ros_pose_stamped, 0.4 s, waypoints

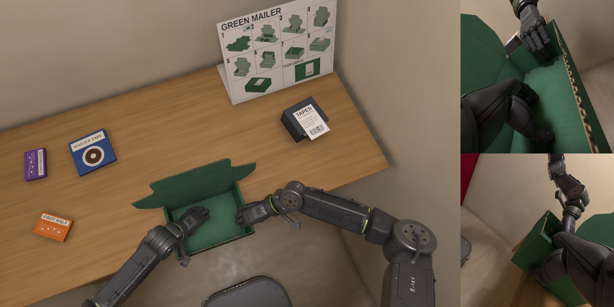R 437 -115 826, 0 21 -98, 2 98 21, 15, tips 12 28 103, 17 55 104, 4 56 104, -10 57 102, -23 57 92. L 485 37 814, 0 -1 -100, -43 90 -1, 62, tips 12 0 105, 16 -74 105, 3 -76 105, -11 -79 102, -23 -80 90. Base. Camera 354 -27 1788, 32 -11 -94, -35 -94 0
right_pose: {position: {x: 0.4368, y: -0.1148, z: 0.8260}, orientation: {x: 0.010, y: 0.994, z: 0.107, w: 0.001}}
right_gripper: {position: 0.0147}
right_thumb: {thumb_x: 0.0124, thumb_y: 0.0283, thumb_z: 0.1029}
right_index: {index_x: 0.0173, index_y: 0.0552, index_z: 0.1043}
right_middle: {middle_x: 0.0036, middle_y: 0.0560, middle_z: 0.1038}
right_ring: {ring_x: -0.0101, ring_y: 0.0567, ring_z: 0.1016}
right_little: {little_x: -0.0229, little_y: 0.0569, little_z: 0.0919}
left_pose: {position: {x: 0.4853, y: 0.0372, z: 0.8143}, orientation: {x: -0.219, y: 0.976, z: -0.003, w: 0.001}}
left_gripper: {position: 0.0624}
left_thumb: {thumb_x: 0.0118, thumb_y: 0.0000, thumb_z: 0.1045}
left_index: {index_x: 0.0160, index_y: -0.0738, index_z: 0.1053}
left_middle: {middle_x: 0.0031, middle_y: -0.0761, middle_z: 0.1047}
left_ring: {ring_x: -0.0108, ring_y: -0.0788, ring_z: 0.1022}
left_little: {little_x: -0.0233, little_y: -0.0798, little_z: 0.0897}
base: {forward: 0.0000, left: 0.0000, turn_left: 0.000}

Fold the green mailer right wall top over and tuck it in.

right_pose: {position: {x: 0.4376, y: -0.1157, z: 0.8305}, orientation: {x: 0.012, y: 0.990, z: 0.140, w: 0.001}}
right_gripper: {position: 0.0000}
right_thumb: {thumb_x: 0.0164, thumb_y: 0.0553, thumb_z: 0.0909}
right_index: {index_x: 0.0173, index_y: 0.0416, index_z: 0.0997}
right_middle: {middle_x: 0.0036, middle_y: 0.0492, middle_z: 0.1019}
right_ring: {ring_x: -0.0101, ring_y: 0.0537, ring_z: 0.1006}
right_little: {little_x: -0.0229, little_y: 0.0539, little_z: 0.0919}
left_pose: {position: {x: 0.4831, y: 0.0377, z: 0.8043}, orientation: {x: -0.216, y: 0.976, z: 0.007, w: -0.004}}
left_gripper: {position: 0.0654}
left_thumb: {thumb_x: 0.0124, thumb_y: -0.0004, thumb_z: 0.1047}
left_index: {index_x: 0.0176, index_y: -0.0777, index_z: 0.1054}
left_middle: {middle_x: 0.0033, middle_y: -0.0786, middle_z: 0.1055}
left_ring: {ring_x: -0.0108, ring_y: -0.0781, ring_z: 0.1026}
left_little: {little_x: -0.0237, little_y: -0.0802, little_z: 0.0900}
base: {forward: 0.0001, left: 0.0001, turn_left: 0.000}
